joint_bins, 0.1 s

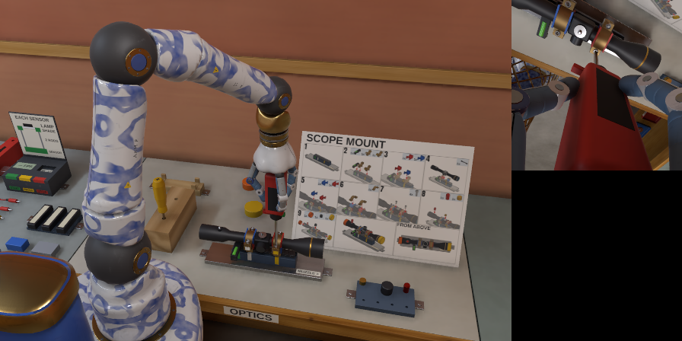R joints 15 9 -23 117 3 54 55, 360 -220 234, -1 -2 -100, -7 -100 2, 41, tips 0 -25 146, 26 17 146, -25 16 146. Torso joints 577. Base. Camera -491 -384 915, 80 19 -57, 22 -98 -3

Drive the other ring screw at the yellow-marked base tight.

128 128 128 128 128 128 128 48 128 128 128 128 128 128 128 128 128 128 128 128 128
